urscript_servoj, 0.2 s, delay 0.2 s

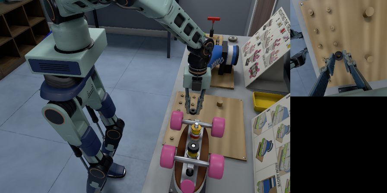R joints -139 -66 -131 106 -72 46 138, 502 -34 55, 1 0 -100, 100 1 1, 26. Torso joints 438. Base. Camera 462 -741 684, -17 76 -63, 98 18 -4
servoj([-2.4210, -1.1553, -2.2921, 1.8434, -1.2646, 0.8065, 2.4035])
rq_move(208)
set_torso([0.438])
set_base([0.000, 0.000, 0.0000])

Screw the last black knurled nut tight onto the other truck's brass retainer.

servoj([-2.2694, -1.0705, -2.1334, 1.8718, -1.1727, 0.9395, 1.9089])
rq_move(255)
